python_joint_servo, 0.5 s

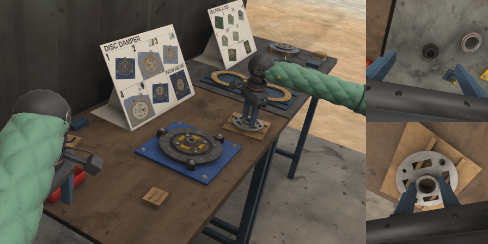R joints 116 102 -110 105 -94 96 -36, 507 -794 34, 0 0 -100, 63 -77 0, 42. L joints 97 35 -83 102 98 -99 69, 753 71 176, 0 0 -100, 0 100 0, 110. Torso joints 572. Camera 406 534 707, 22 -85 -48, -94 -32 12
right.servo_j([2.027, 1.788, -1.923, 1.826, -1.647, 1.683, -0.636])
right.gripper.move(0.042)
left.servo_j([1.697, 0.605, -1.454, 1.786, 1.709, -1.728, 1.198])
left.gripper.move(0.110)
torso.move(0.572)

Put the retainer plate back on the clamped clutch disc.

right.servo_j([2.028, 1.754, -1.845, 1.848, -1.605, 1.757, -0.688])
right.gripper.move(0.032)
left.servo_j([1.696, 0.606, -1.454, 1.786, 1.709, -1.728, 1.198])
